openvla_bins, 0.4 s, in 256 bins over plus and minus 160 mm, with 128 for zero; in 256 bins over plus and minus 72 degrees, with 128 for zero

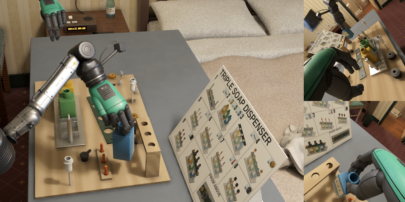R -77 64 1176, 17 73 67, 55 49 -67, 19, tips 15 29 124, 24 62 125, 6 65 125, -10 43 56, -22 42 51. L -352 -233 1555, 14 92 35, -38 -28 88, 31, tips 15 -23 124, 24 -70 125, 6 -70 125, -10 -40 66, -22 -39 59. Base. Camera 902, 4 -82 -56

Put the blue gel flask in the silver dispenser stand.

95 93 142 130 88 100 11 128 128 128 128 128 128 128 128 128 128 128 128 128 128 128 128 128 128 128 128 128 84 128 128 128 128 128 128 128 128 128 128 128 128 128 128 128 128 128 128
